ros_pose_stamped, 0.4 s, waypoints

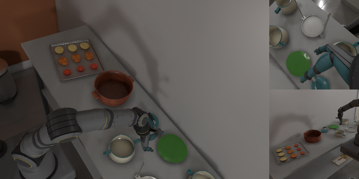R 525 -191 144, 81 -20 -55, -58 -19 -79, 81, tips 13 -10 103, 18 89 104, 3 90 105. Base. Camera 49 -437 1082, 46 44 -77, 80 -58 15
pose: {position: {x: 0.5253, y: -0.1911, z: 0.1440}, orientation: {x: -0.650, y: 0.594, z: -0.418, w: 0.225}}
gripper: {position: 0.0806}
thumb: {thumb_x: 0.0127, thumb_y: -0.0104, thumb_z: 0.1033}
index: {index_x: 0.0178, index_y: 0.0890, index_z: 0.1043}
middle: {middle_x: 0.0034, middle_y: 0.0897, middle_z: 0.1053}
base: {forward: 0.0000, left: 0.0000, turn_left: 0.000}

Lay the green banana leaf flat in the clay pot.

pose: {position: {x: 0.5272, y: -0.1999, z: 0.1324}, orientation: {x: -0.654, y: 0.609, z: -0.387, w: 0.225}}
gripper: {position: 0.0768}
thumb: {thumb_x: 0.0127, thumb_y: -0.0034, thumb_z: 0.1043}
index: {index_x: 0.0178, index_y: 0.0820, index_z: 0.1053}
middle: {middle_x: 0.0034, middle_y: 0.0827, middle_z: 0.1053}
base: {forward: 0.0001, left: 0.0001, turn_left: 0.000}
